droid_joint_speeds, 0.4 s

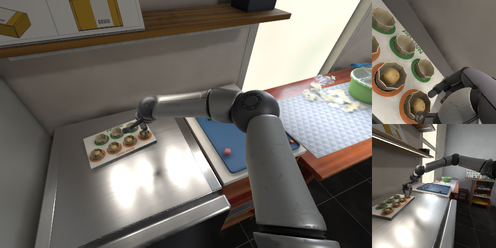R joints 108 27 56 80 -100 -42 54, 632 -61 53, 0 0 -100, 99 16 0, 16, tips 13 18 104, 13 58 105, 6 36 58, -9 34 52. Torso joints 737. Base. Camera 127 -32 562, 65 -27 -71, -38 -92 0

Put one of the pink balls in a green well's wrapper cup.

[0.23, 0.79, -0.04, 0.65, -0.01, 0.07, -0.03, 0.54, 0.000, -0.029, 0.000, 0.000, 0.035, 0.000, -0.001, 0.000, 0.008, 0.000, 0.000, 0.007, 0.000, 0.000, 0.000, 0.000]
